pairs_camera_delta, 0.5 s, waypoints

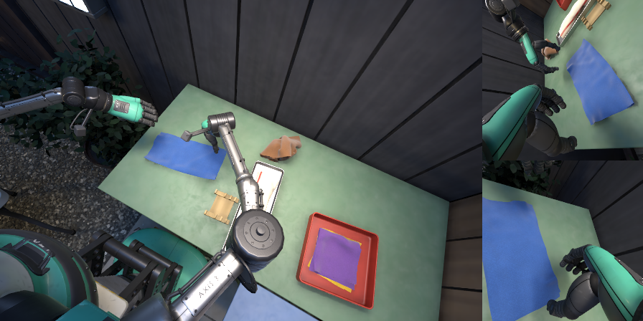R -108 -65 815, 2 57 82, -42 -74 52, 63, tips 15 8 124, 21 85 125, 4 85 125, -13 85 122, -28 88 109. L -351 -140 784, 1 7 100, -99 -16 2, 52, tips 15 -13 125, 21 -80 125, 4 -81 125, -12 -81 122, -27 -82 109. Base. Camera 1560, 5 -43 -90

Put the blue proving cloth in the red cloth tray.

R: position x=-80 y=+8 z=-14 rotation rx=+6.9 ry=-18.8 rz=-27.2 thumb thumb_x=+0 thumb_y=+0 thumb_z=+0 index index_x=+0 index_y=+0 index_z=+0 middle middle_x=+0 middle_y=+0 middle_z=+0 ring ring_x=+0 ring_y=+0 ring_z=+0 little little_x=+0 little_y=+0 little_z=+0 | L: position x=-16 y=-21 z=-101 rotation rx=+5.6 ry=-2.6 rz=-5.8 grip=-1 thumb thumb_x=+0 thumb_y=+0 thumb_z=+0 index index_x=+0 index_y=+0 index_z=+0 middle middle_x=+0 middle_y=+1 middle_z=+0 ring ring_x=+0 ring_y=+0 ring_z=+0 little little_x=+0 little_y=+1 little_z=+0 | base forward=+0 left=+0 turn_left=+0.0
